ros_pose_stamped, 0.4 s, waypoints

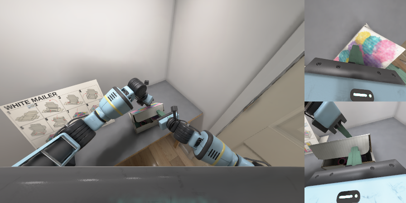R 493 -39 127, 81 47 -36, 50 -86 0, 0. L 569 33 112, 29 -19 -94, -54 -84 0, 0. Base. Head 0 47. Camera 123 0 619, 68 0 -73, 0 -100 0
right_pose: {position: {x: 0.4934, y: -0.0394, z: 0.1266}, orientation: {x: -0.794, y: -0.215, z: -0.549, w: 0.146}}
right_gripper: {position: 0.0000}
left_pose: {position: {x: 0.5685, y: 0.0326, z: 0.1119}, orientation: {x: 0.944, y: -0.278, z: 0.171, w: 0.049}}
left_gripper: {position: 0.0000}
base: {forward: 0.0000, left: 0.0000, turn_left: 0.000}
head: {pan: -0.001, tilt: 0.821}

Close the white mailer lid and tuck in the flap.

right_pose: {position: {x: 0.4952, y: -0.0385, z: 0.1128}, orientation: {x: -0.783, y: -0.212, z: -0.565, w: 0.152}}
right_gripper: {position: 0.0001}
left_pose: {position: {x: 0.5629, y: 0.0303, z: 0.1023}, orientation: {x: 0.944, y: -0.279, z: 0.168, w: 0.049}}
base: {forward: 0.0001, left: -0.0001, turn_left: 0.000}
